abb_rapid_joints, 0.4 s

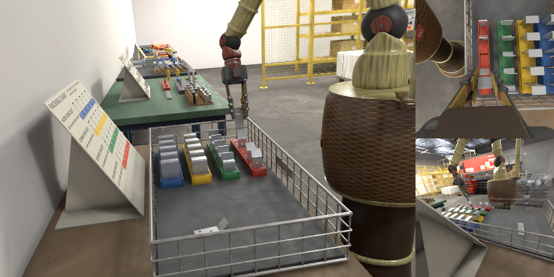R joints 18 12 51 83 22 52 -149, 497 -60 169, -15 36 -92, 91 41 1, 31. Torso joints 289. Base. Camera 264 1210 500, 26 -91 -31, -97 -25 -6
MoveAbsJ [17.6,11.9,51.1,82.8,22.4,51.9,-148.7], vmax, fine, tool0;
g_MoveTo 31.0;
Set_torso [289.2];
Set_base [0.0,0.0,0.0];

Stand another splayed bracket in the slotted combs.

MoveAbsJ [20.0,18.7,51.6,77.8,21.0,49.5,-150.5], vmax, fine, tool0;
g_MoveTo 1.4;
Set_base [0.0,0.1,0.0];
